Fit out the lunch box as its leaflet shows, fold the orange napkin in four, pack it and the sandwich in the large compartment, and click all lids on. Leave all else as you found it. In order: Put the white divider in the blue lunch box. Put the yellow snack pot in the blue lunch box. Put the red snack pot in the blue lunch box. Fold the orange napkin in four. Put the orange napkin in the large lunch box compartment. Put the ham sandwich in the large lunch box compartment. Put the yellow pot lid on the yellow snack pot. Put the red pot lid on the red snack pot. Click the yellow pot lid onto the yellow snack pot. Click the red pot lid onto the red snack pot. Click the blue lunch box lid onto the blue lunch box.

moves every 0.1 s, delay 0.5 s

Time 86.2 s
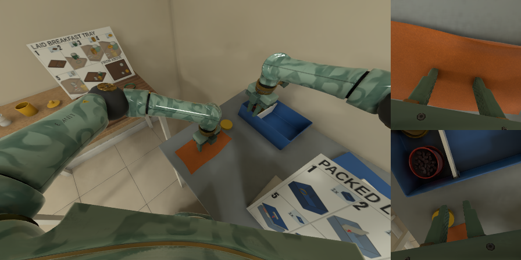C555 R563615351500600501551501414024e599544290 L511641323500600500579500562058e444561311 E507554

L499507500500499499490
L499507500500499500490
L499507500500500500490
L499507500500500500490
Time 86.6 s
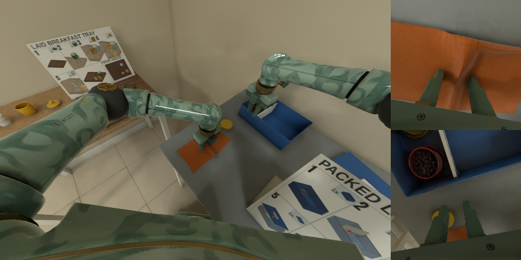C555 R563615351500600500551501414024e599544290 L511641323500600500578500562039e444561311 E507554

L499506500500499500490
L499500500500499500493
L499493499500500500494
R500500500 L499493499500500499495
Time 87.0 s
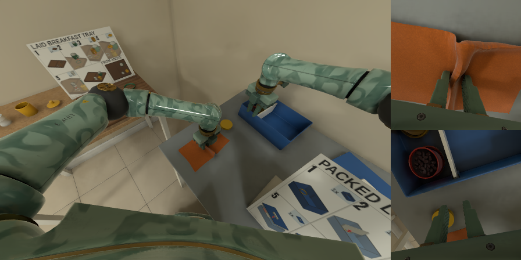C555 R563615351500600501551501414024e599544290 L511641323500600500578500563021e444561311 E507554

hold
hold
hold
hold
